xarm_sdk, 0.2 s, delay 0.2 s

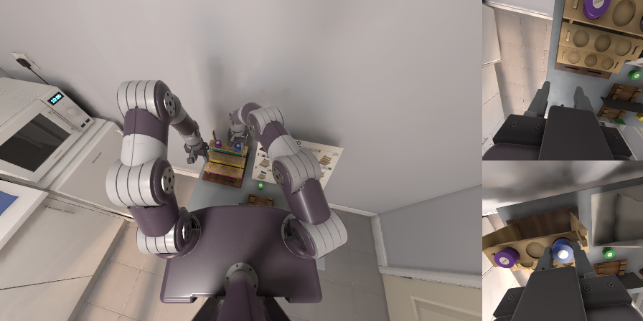R 537 19 177, 1 0 -100, -23 -97 0, 40. L 421 201 227, 0 0 -100, -22 -97 0, 49. Base. Head 0 60. Camera 11 1 923, 50 0 -87, 0 -100 0
right.set_servo_cartesian([536.6, 18.5, 176.7, -179.7, -0.6, -13.2])
right.set_gripper_position(366)
left.set_servo_cartesian([421.0, 201.1, 226.9, -180.0, 0.1, -12.9])
left.set_gripper_position(442)
base.move(0.0, 0.0, 0.0)
head.move(0.0, 60.0)

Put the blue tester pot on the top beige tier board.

right.set_servo_cartesian([536.4, 18.4, 168.4, -179.7, -0.6, -13.2])
right.set_gripper_position(312)
left.set_servo_cartesian([421.0, 201.2, 226.8, -180.0, 0.1, -12.9])
base.move(0.0, 0.1, 0.0)
